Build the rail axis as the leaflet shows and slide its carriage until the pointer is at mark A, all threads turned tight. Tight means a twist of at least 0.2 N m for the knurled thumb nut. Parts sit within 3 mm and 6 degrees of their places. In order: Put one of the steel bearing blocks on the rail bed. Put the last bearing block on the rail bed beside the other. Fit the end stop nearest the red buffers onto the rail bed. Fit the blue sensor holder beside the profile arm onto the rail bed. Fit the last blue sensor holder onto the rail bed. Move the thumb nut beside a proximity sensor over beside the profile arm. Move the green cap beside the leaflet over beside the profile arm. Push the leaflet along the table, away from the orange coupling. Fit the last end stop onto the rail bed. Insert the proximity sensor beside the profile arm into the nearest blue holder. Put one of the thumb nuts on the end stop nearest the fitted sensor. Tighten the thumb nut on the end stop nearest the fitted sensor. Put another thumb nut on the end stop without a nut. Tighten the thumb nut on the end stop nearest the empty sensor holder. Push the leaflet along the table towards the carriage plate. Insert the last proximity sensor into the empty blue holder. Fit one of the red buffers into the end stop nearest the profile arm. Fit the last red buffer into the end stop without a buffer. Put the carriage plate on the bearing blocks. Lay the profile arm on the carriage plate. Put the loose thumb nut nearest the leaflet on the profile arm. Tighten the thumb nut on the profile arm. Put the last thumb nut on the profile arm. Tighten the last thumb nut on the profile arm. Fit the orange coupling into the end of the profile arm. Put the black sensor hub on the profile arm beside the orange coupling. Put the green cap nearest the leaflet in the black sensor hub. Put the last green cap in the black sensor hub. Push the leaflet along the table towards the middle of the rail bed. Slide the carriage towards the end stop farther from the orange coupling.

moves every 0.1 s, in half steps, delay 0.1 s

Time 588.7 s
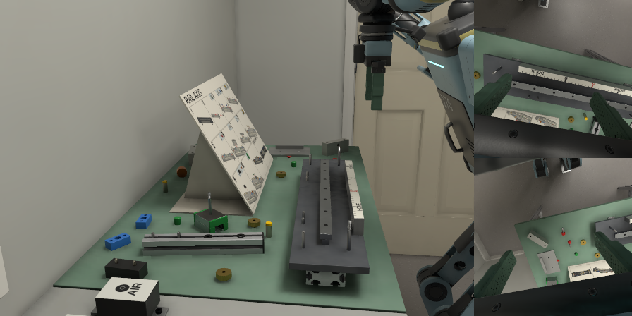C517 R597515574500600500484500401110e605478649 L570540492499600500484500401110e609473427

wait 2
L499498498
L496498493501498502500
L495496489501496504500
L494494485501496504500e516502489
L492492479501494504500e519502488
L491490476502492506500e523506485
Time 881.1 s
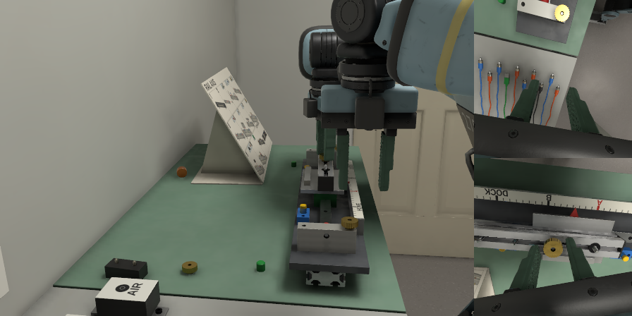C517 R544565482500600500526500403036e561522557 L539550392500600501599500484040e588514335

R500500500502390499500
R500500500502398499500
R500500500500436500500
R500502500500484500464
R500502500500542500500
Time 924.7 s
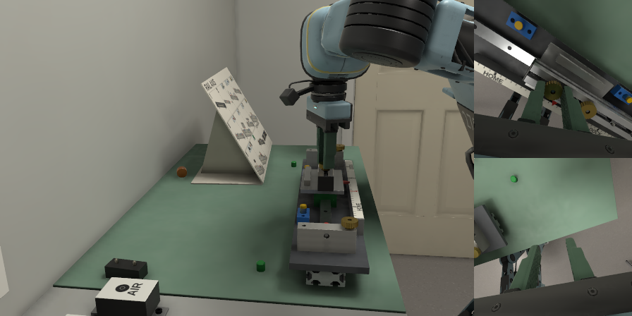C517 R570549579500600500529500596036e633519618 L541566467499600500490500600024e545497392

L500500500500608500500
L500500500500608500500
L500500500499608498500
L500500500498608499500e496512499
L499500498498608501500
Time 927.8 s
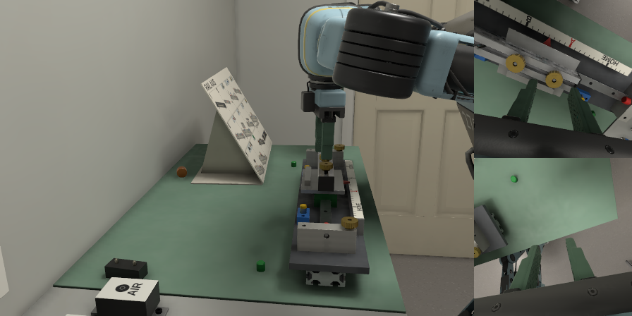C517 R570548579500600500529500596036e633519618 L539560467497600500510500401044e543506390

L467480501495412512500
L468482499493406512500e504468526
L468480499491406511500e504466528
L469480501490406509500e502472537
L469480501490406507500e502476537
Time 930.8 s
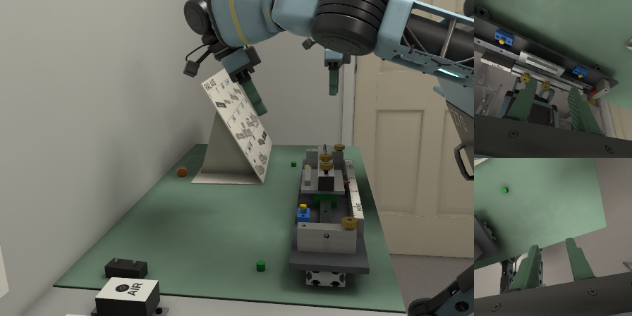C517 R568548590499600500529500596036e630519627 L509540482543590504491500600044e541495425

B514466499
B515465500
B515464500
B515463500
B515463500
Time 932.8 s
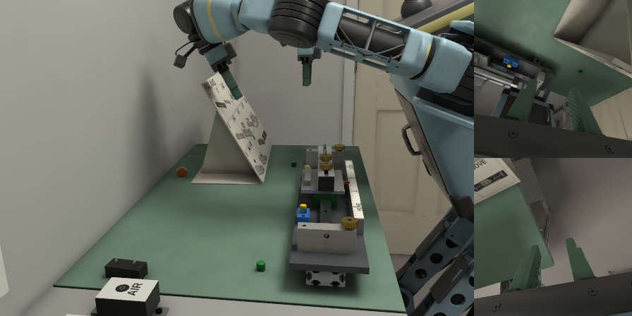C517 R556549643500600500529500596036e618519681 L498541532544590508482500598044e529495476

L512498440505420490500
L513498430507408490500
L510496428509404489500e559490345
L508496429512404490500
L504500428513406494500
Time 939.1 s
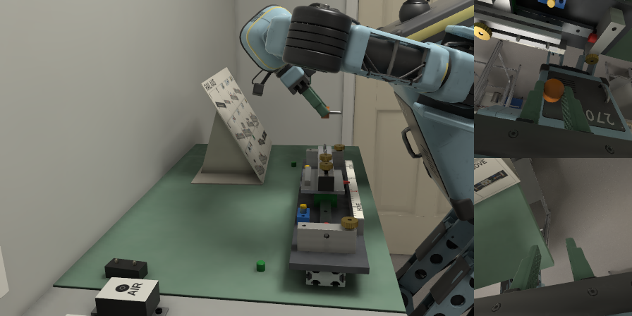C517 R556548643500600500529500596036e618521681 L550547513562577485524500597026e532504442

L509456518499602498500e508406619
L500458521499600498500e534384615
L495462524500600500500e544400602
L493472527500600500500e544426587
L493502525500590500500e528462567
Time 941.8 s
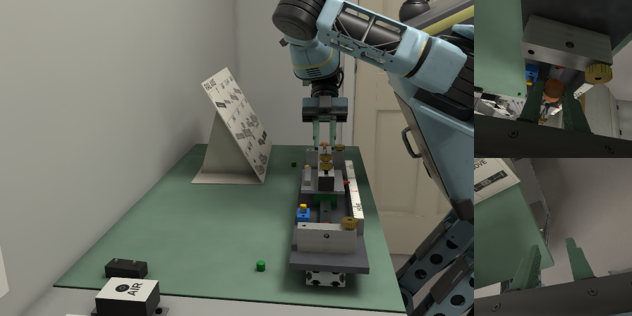C517 R556549643500600500529500596036e618520681 L549572519490577437599500485026e532491491

L499500488
L497500488
L497500490
L499500490
L499500488
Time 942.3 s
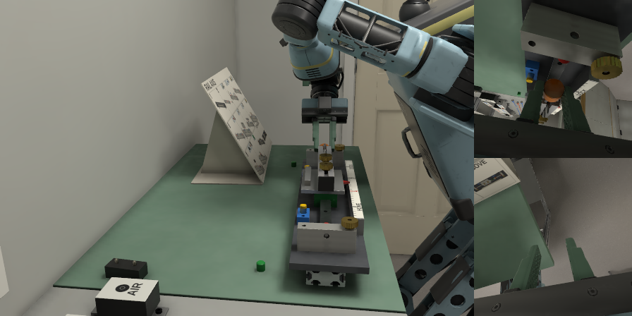C517 R556549643500600500529500596036e618520681 L549572516490577437599500485026e532491488

L499500488
L499500488
L498500492
hold
L500500500
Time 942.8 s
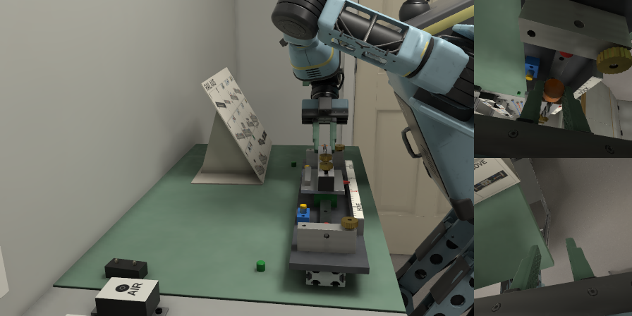C517 R556549643500600500529500596036e618520681 L548572514490577437599500485026e532490486

hold
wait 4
L500500500500500500512
hold
hold
hold
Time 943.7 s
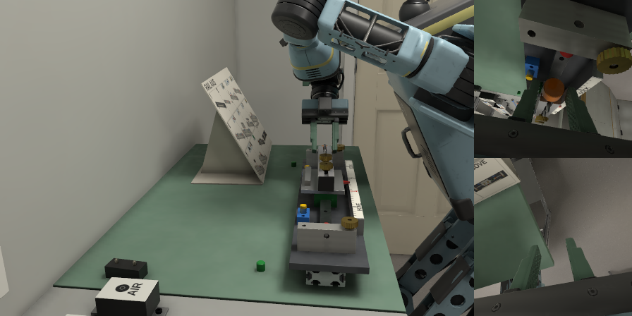C517 R556549643500600500529500596036e618520681 L548572514490577437599500485038e532490486

L500490500
L500466500
L497442497500498500500
L491424490502496499500
L478430475506490500508
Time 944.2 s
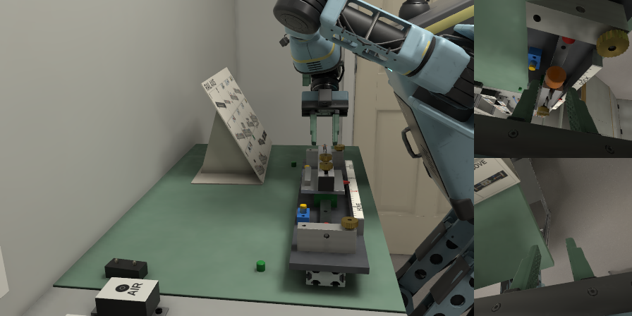C517 R556549643500600500529500596036e618520681 L548565514490577437599500485038e533487483

L460458456515480500500
L442492438520472498500e505504384
L429516427523468500500e508520372
L423528423526464503500e514536371
L422532419526462505500e522544375
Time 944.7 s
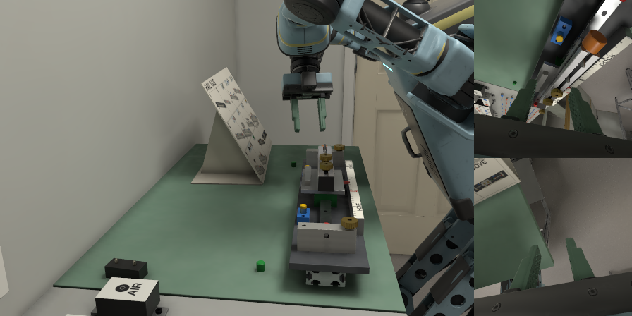C517 R556549643499600500529500596036e618520681 L536557501502586448600500505046e536484456

L420530419524462505500e529544385
L419530422525464507500e533544401
L417530422526464509500
L414528421525464514500
L414530421523464514500
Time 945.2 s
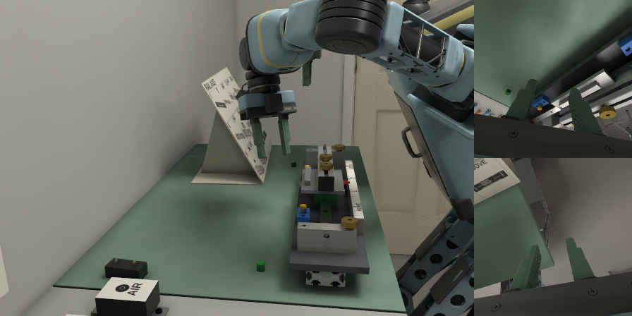C517 R556548643499600500529500596036e618520681 L514565478511596473592500539046e544497427

L414530421522462517500
L412528422522462517500e528530460
L410526420520464519500
L408526421519464522500
L408526421519462522500
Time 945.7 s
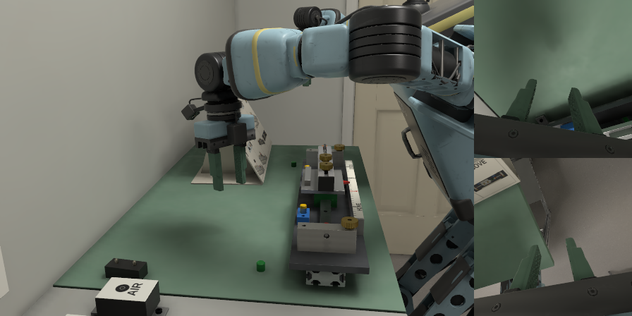C517 R556549643500600500529500596036e618521681 L491573456502600496573501568046e552507414

L407526419517462522500
L407526419516462525500
L407526419514464525500e491518505
L408524421512464526500
L420520432507468523500
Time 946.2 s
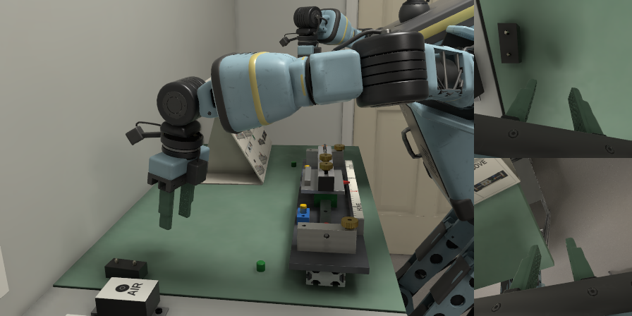C517 R556548643499600500529500596036e618521681 L468581433481598508545501590046e552514412

L440518451505476517500
L460508472504484513500
L480502489
hold
hold
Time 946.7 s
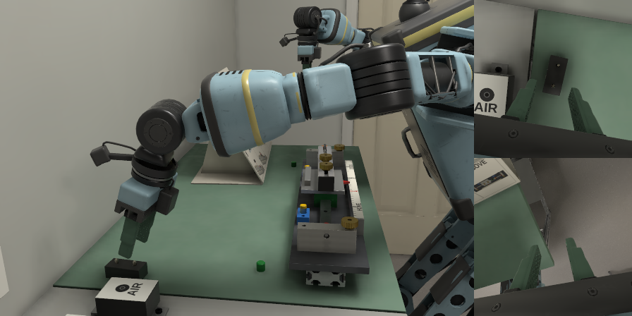C517 R556549643500600500529500596036e618520681 L454584420467594507526502596046e548518414

hold
hold
hold
L499500502
hold
hold
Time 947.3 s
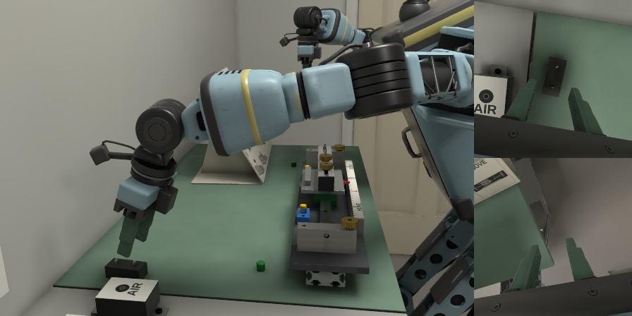C517 R556549643500600500529500596036e618520681 L454584420466594507526502596046e548518415

hold
L492518502
L485534505
L483544505
L485542505
L488536503
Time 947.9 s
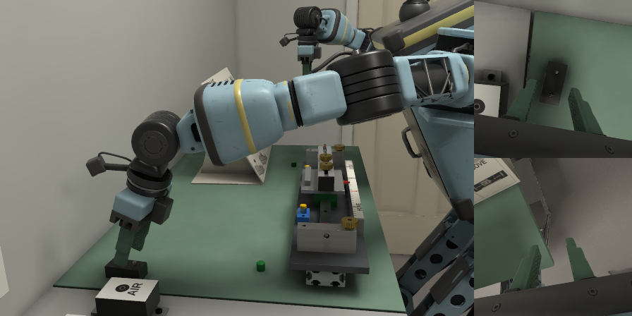C517 R556549643500600500529500596036e618520681 L451590421466594507527502596046e545521418

L490526503
L494514502
L498504501
hold
L500500500500502500460
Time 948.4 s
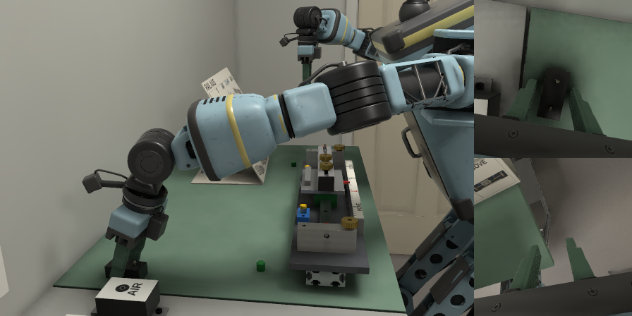C517 R556549643500600500529500596036e618520681 L449596422466594507527502596046e542525421

L500500500500502500460
L500500500500500500460
L500500500500500500471
hold
L500500500
hold
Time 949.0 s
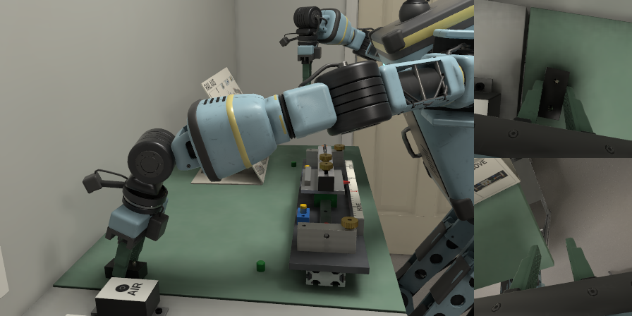C517 R556549643500600500529500596036e618520681 L449596421466594508527502596029e542525421

hold
hold
hold
L501500498
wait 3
L513490517500508500500
L531476535500518500500
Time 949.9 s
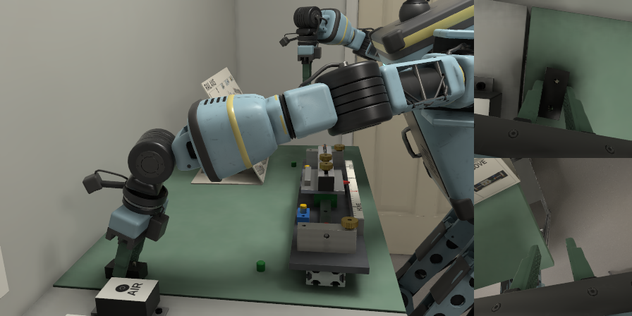C517 R556549643500600500529500596036e618520681 L450596421466594508528502596029e543525420

L549458552500528500500
L564448569500538500500e544464458
L573444579500542500500
L578444581501544498500
L578442581501546498500
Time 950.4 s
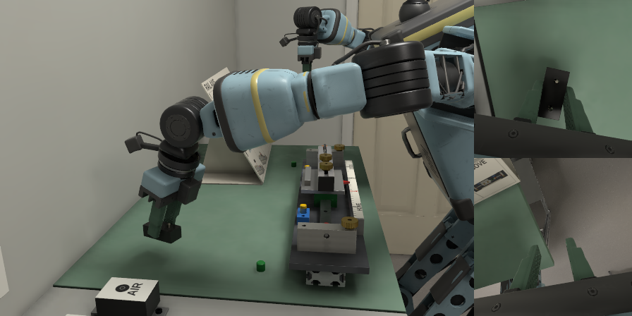C517 R556549643500600500529500596036e618521681 L465584439470594517556503583029e553517410

L576442582501546498500
L578442581501546498500
L578444581499546498500
L576444580499544498500e512478497
L570448573501540498500
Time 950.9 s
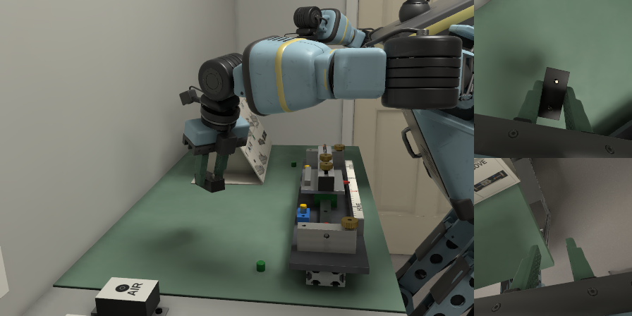C517 R556549643500600500529500596036e618521681 L485569461480594528585502553029e561514405

L557458558501532498500
L539472541502524499500
L518486520
hold
L500498500499500498500
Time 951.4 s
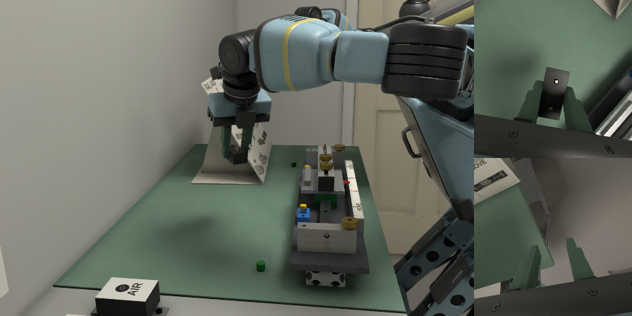C517 R556549643500600500529500596036e618521681 L496561473487594532594501534029e561511405

L500500500
hold
L500500500 B499500500
B491497500
B476493500
B462488500
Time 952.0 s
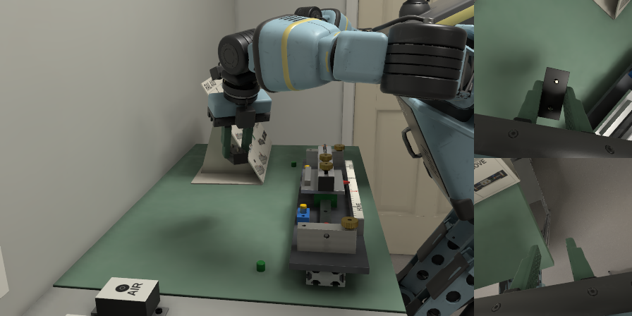C517 R556549643500600500529500596036e619521681 L497561473488594532594500534029e562511406

B454486500
B454486500
B463489500
B478493500
hold
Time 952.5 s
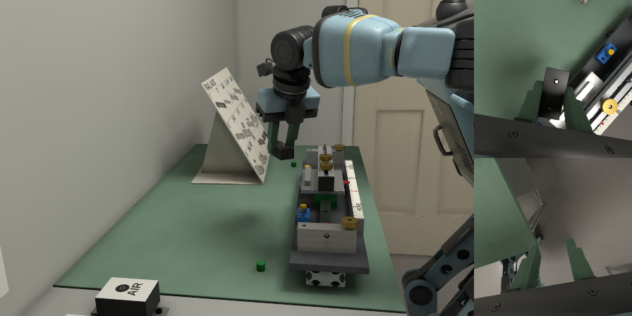C517 R581548646499600500529501596036e642521684 L521560476487594532594501534029e585511408

hold
hold
hold
hold
hold
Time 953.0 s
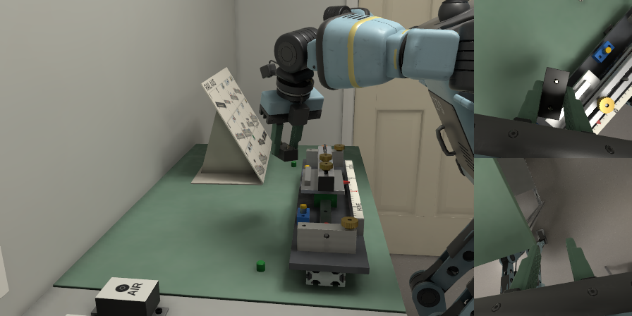C517 R581549646500600500529500596036e643521685 L521561476488594532594500534029e587511409

hold
hold
hold
hold
L515486502500502500500
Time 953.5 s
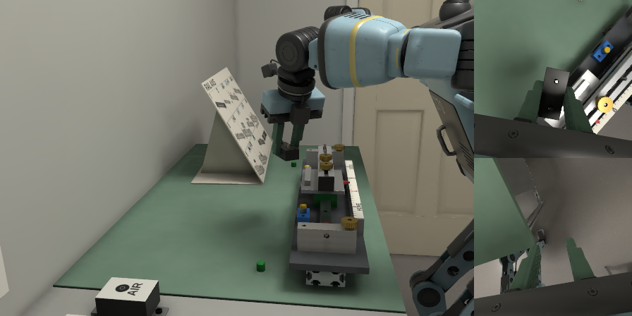C517 R582549646500600500529500596036e643521685 L522561476488594532594501534029e587511409

L531474507500506500500
L548474528500520500500
L561482551500532500500
L569488571500544500500
L574494580500550500500e475480522
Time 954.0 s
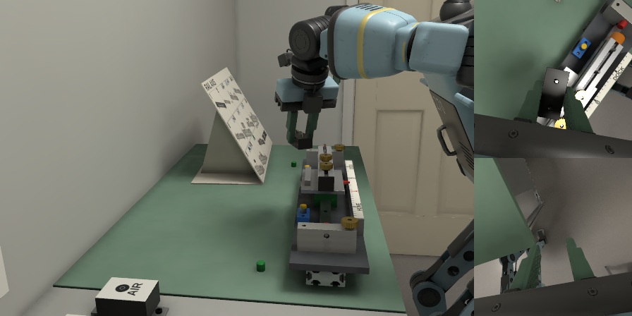C517 R582548646500600500529500596036e643521685 L531556482492594533598501521029e588510408

L566504576502544499500e471480527
L552512564502534499500
L531522543502522499500
L516530525499510498500
L505522511
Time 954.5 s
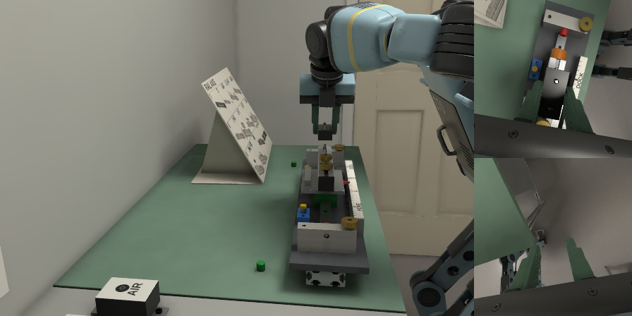C517 R582549646500600500529500596036e643520685 L546557500504594534599501485029e581506414

L501508504500500500500
hold
hold
hold
L499500496
L497502490
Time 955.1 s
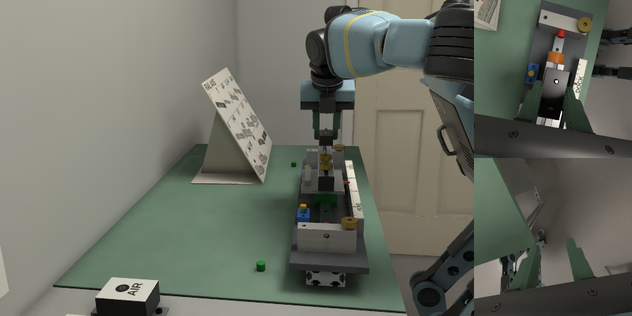C517 R582549646500600500529500596036e643520685 L547560502505594534599501484029e580507415

L499502488
L499502488
L499502490
L497502488
L497502488
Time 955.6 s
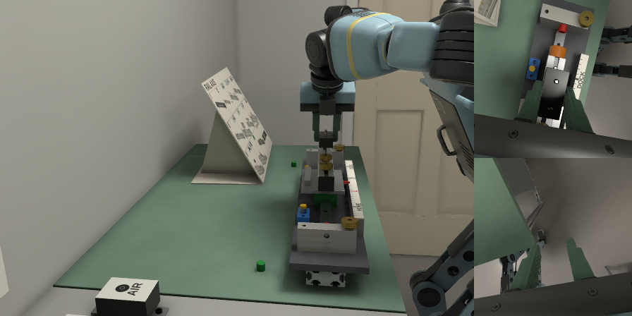C517 R582549646500600500529500596036e643520685 L546561499505594534599501484029e581508413

L499502488
L499502490
L497502490
L498504494
L499508498502500499500
